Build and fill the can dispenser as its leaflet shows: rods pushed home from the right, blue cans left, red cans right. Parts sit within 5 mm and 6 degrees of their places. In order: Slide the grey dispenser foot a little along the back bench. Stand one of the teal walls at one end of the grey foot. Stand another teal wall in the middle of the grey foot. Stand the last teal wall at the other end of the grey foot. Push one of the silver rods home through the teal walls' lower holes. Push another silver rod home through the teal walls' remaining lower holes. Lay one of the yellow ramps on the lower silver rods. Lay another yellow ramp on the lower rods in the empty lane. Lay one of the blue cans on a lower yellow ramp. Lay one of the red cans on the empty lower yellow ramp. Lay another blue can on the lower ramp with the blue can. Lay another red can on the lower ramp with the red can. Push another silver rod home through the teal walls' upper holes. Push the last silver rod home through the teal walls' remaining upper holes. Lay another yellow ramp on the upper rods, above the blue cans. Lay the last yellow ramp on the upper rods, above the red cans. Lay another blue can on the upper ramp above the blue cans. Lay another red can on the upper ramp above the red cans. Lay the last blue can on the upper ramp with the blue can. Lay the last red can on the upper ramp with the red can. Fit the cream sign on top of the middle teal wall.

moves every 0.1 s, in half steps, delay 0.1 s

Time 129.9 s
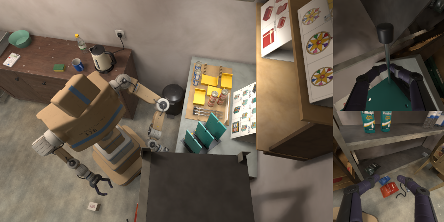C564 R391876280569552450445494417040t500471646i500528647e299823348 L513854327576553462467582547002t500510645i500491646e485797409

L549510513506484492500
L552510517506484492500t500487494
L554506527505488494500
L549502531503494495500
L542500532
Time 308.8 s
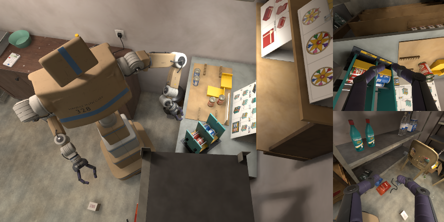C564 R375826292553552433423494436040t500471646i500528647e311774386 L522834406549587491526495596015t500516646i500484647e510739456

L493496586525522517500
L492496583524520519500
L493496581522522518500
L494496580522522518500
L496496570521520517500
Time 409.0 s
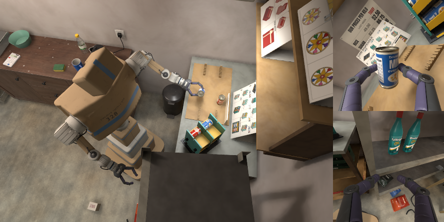C564 R438851296576552461457494410040t500471646i500528647e344798359 L558830454587516452458576450044t500529645i500469646e453786502

L488474452529526505500e542450537
L487474451527526504500e545450531
L487474451528526503500
L490470448528526503500
L490470448530526504500
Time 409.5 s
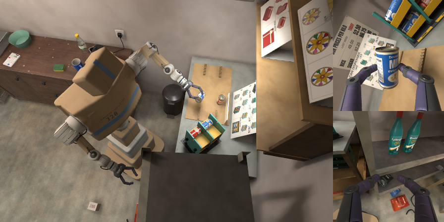C564 R438851296576552461457494410040t500471646i500528647e344798359 L555825441573533440447583482044t500529645i500469646e463773510

L491470446528526503500
L494470445528526503500
L493468443528528503500
L494470441528528503500
L494474441528526503500
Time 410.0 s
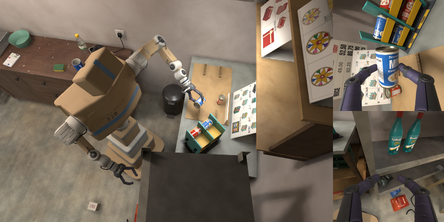C564 R438851296576552461457494410040t500471646i500528647e344798359 L553819427557551436445582516044t500529645i500469646e479761512

L495478444528526503500
L494482445528526503500
L496488446529526501500
L497492443529524501500
L498500445526522502500
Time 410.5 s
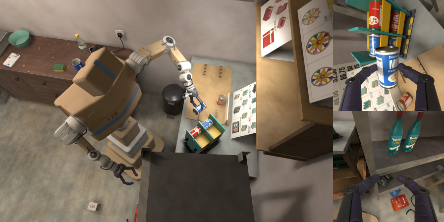C564 R438851296576552461457494410040t500471646i500528647e344798359 L551815412541568440451572549044t500529645i500469646e496758502

L499504453523520503500
L496506462519516503500
L496504476515510501500
L496502489509506500500
hold
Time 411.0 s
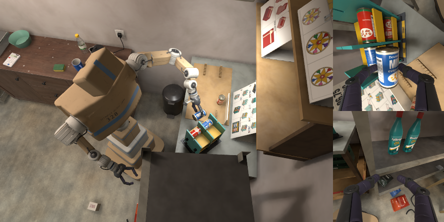C564 R439851296576552461457494410040t500471646i500528647e344798359 L551818402531580449459560569044t500529645i500469646e506766486

L496496498
hold
hold
L502494492498498499500
L508492484
L511492483500498500500
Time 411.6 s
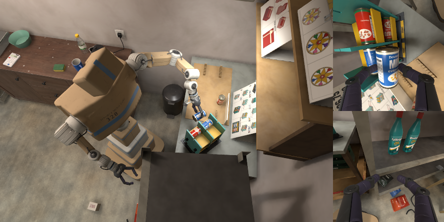C564 R438851296576552461457494410040t500471646i500528647e344798359 L552818401531581449460559570044t500529645i500469646e507767484

L512494486
L512492486500498500500
L510488485500496500500
L509488482500490500500
L508490475500488500500
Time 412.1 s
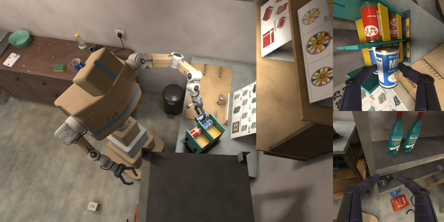C564 R439851296576552461457494410040t500471646i500528647e344798359 L555817396531581450458559569044t500529645i500469646e509768478

L513492469501488498500
L517490462499490497500
L521496462
L522500464
L523502467498498499500
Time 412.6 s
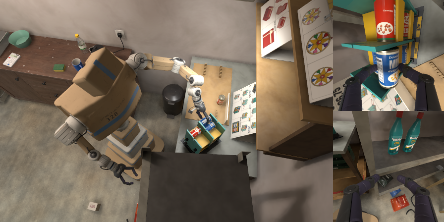C564 R438851296576552461457494410040t500471646i500528647e344798359 L560816388536580453452559565044t500529645i500469646e512769469

L520504470497498496500
L516506472494500495500
L512504477490500493500
L509506482488500492500
L507506486491500491500
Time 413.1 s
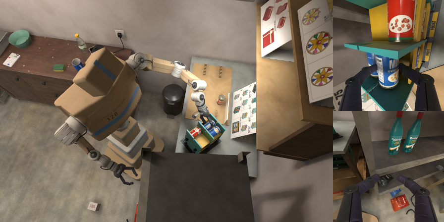C564 R439851296576552461457494410040t500471646i500528647e344798360 L566818380538577450454563562044t500529645i500469646e513771463

L509504487493500492500
L506504487492500494500
L503502490
hold
hold
